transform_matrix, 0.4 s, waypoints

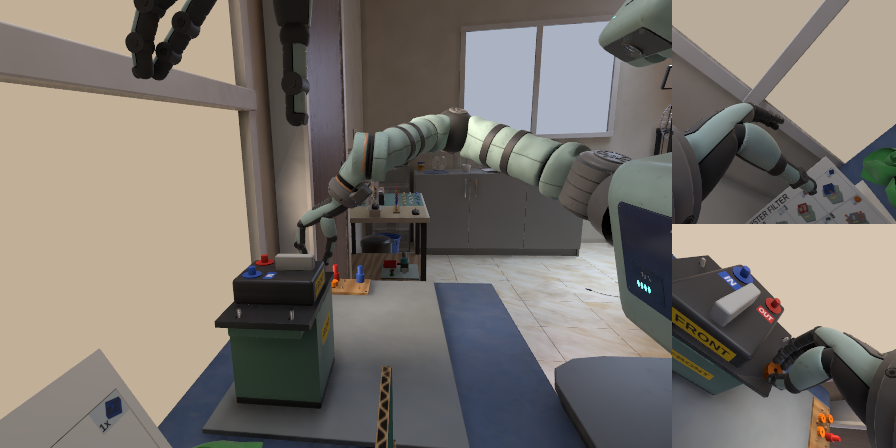R 570 -181 196, -1 1 -100, 100 -9 -1, 14, tips 13 26 105, 20 52 106, 5 53 105. L 536 240 445, 34 0 -94, -94 0 -34, 81, tips 13 10 103, 18 -89 104, 3 -90 105. Base. Camera 426 501 413, 15 -96 -22, -99 -15 -4
right matrix: 0.090 0.996 -0.008 0.570 0.996 -0.090 0.008 -0.181 0.008 -0.008 -1.000 0.196; gripper: 0.014; thumb: 0.013 0.026 0.105; index: 0.020 0.052 0.106; middle: 0.005 0.053 0.105
left matrix: -0.001 -0.940 0.340 0.536 -1.000 0.001 0.000 0.240 -0.001 -0.340 -0.940 0.445; gripper: 0.081; thumb: 0.013 0.010 0.103; index: 0.018 -0.089 0.104; middle: 0.003 -0.090 0.105
base: 0.000 0.000 0.000

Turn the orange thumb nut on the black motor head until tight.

right matrix: 0.869 0.494 -0.006 0.572 0.494 -0.869 0.007 -0.180 -0.002 -0.009 -1.000 0.193; index: 0.020 0.053 0.105; middle: 0.006 0.053 0.106
left matrix: -0.001 -0.941 0.340 0.538 -1.000 0.001 0.001 0.240 -0.001 -0.340 -0.941 0.445
